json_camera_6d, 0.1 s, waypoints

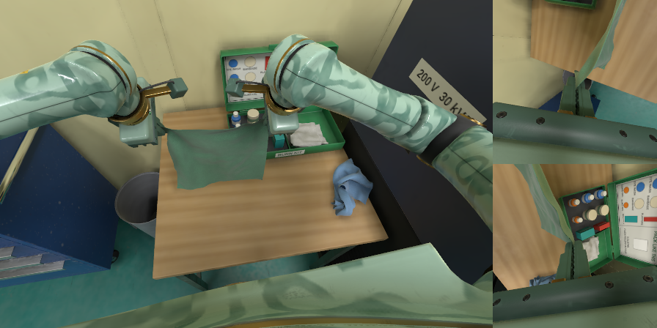R 50 -101 506, -11 11 99, -12 -99 9, 2. L -192 -76 491, -1 15 99, 13 98 -15, 2. Base. Head -11 56. Camera 687, 0 -56 -83
{"right": {"position": [0.050, -0.101, 0.506], "rotation": [-0.987, 0.103, -0.121, -0.115, -0.989, 0.094], "gripper": 0.002}, "left": {"position": [-0.192, -0.076, 0.491], "rotation": [0.991, -0.129, 0.031, 0.132, 0.980, -0.146], "gripper": 0.002}, "base": [0.000, 0.000, 0.000], "head": [-0.199, 0.980]}

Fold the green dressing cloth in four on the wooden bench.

{"right": {"position": [0.048, -0.101, 0.515], "rotation": [-0.986, 0.109, -0.127, -0.121, -0.989, 0.091], "gripper": 0.004}, "left": {"position": [-0.194, -0.079, 0.500], "rotation": [0.991, -0.130, 0.031, 0.133, 0.980, -0.146], "gripper": 0.004}, "base": [0.000, 0.000, 0.000], "head": [-0.182, 0.978]}
